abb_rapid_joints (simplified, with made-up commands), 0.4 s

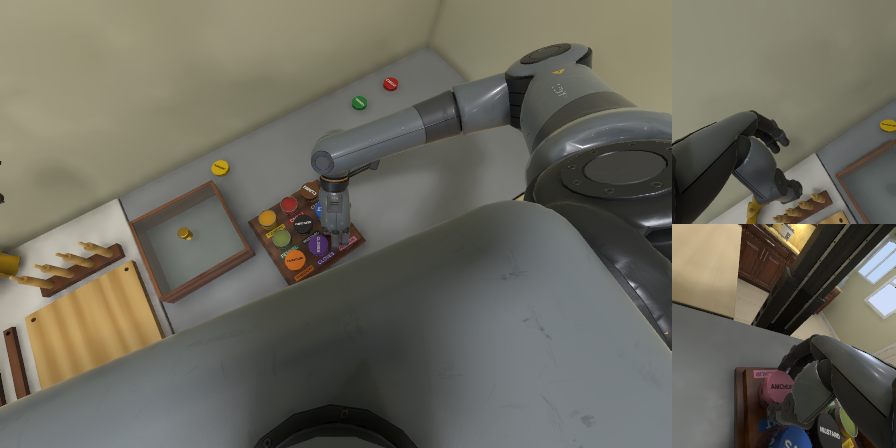R joints 49 52 -86 107 100 -66 -102, 327 -129 63, -2 1 -100, -91 42 2, 46, tips 16 14 123, 26 76 125, 6 76 124, -14 43 57. L joints 73 111 -82 113 -99 43 -141, 513 383 369, 1 -1 -100, -98 -19 -1, 53, tips 17 -12 124, 27 -81 125, 6 -81 125, -13 -41 66. Torso joints 880. Base. Head -23 69. Camera 101 -22 749, 33 -14 -93, -39 -92 0
T_ROB_R: MoveAbsJ [48.8,52.4,-86.0,106.5,99.7,-66.3,-102.3], v10, fine, tool0;
T_ROB_R: g_MoveTo 45.5;
T_ROB_R: Set_thumb [15.8,14.3,123.3];
T_ROB_R: Set_index [26.2,76.4,124.5];
T_ROB_R: Set_middle [5.6,76.3,124.0];
T_ROB_R: Set_ring [-13.6,42.8,56.8];
T_ROB_L: MoveAbsJ [72.6,111.2,-82.3,112.9,-98.7,43.1,-140.8], v10, fine, tool0;
T_ROB_L: g_MoveTo 52.9;
T_ROB_L: Set_thumb [16.5,-12.0,123.6];
T_ROB_L: Set_index [26.7,-81.5,124.7];
T_ROB_L: Set_middle [5.6,-81.3,124.7];
T_ROB_L: Set_ring [-13.1,-40.5,66.3];
Set_torso [880.0];
Set_base [0.0,0.0,0.0];
Set_head [-22.9,68.8];

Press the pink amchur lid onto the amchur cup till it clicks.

T_ROB_R: MoveAbsJ [50.6,54.2,-86.1,109.3,101.0,-66.6,-101.0], v50, fine, tool0;
T_ROB_R: g_MoveTo 57.8;
T_ROB_R: Set_thumb [16.2,7.0,123.3];
T_ROB_R: Set_index [27.3,84.0,124.5];
T_ROB_R: Set_middle [5.6,83.9,123.9];
T_ROB_R: Set_ring [-13.6,41.8,59.8];
T_ROB_L: MoveAbsJ [72.6,111.3,-82.4,113.0,-98.7,43.1,-140.8], v10, fine, tool0;
T_ROB_L: g_MoveTo 52.7;
T_ROB_L: Set_thumb [16.5,-12.3,123.6];
T_ROB_L: Set_index [27.2,-81.1,124.7];
T_ROB_L: Set_middle [5.6,-80.5,124.6];
T_ROB_L: Set_ring [-13.3,-40.5,66.4];
